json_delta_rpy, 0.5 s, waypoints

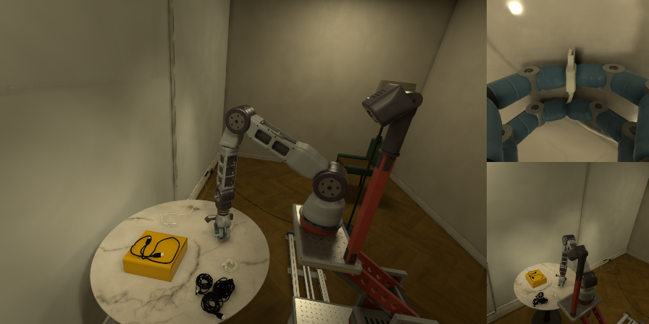R 652 -98 1, -1 4 -100, 49 -87 -4, 3, tips 18 -6 129, 18 12 130, -18 5 132, -18 -8 133. Base. Camera 499 826 835, 8 -92 -39, -99 -13 9

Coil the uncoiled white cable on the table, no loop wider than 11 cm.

{"arm": {"position": {"x": 0.7, "y": -0.8, "z": -2.6}, "rotation": {"roll": -0.5, "pitch": -0.1, "yaw": -0.1}, "grip": 0.06, "thumb": {"thumb_x": 0.0, "thumb_y": -10.0, "thumb_z": 2.0}, "index": {"index_x": 0.0, "index_y": 3.0, "index_z": -1.0}, "middle": {"middle_x": 0.0, "middle_y": 7.0, "middle_z": -3.0}, "ring": {"ring_x": 0.0, "ring_y": -5.0, "ring_z": -4.0}}, "base": {"forward": 0.0, "left": 0.1, "turn_left": 0.0}}
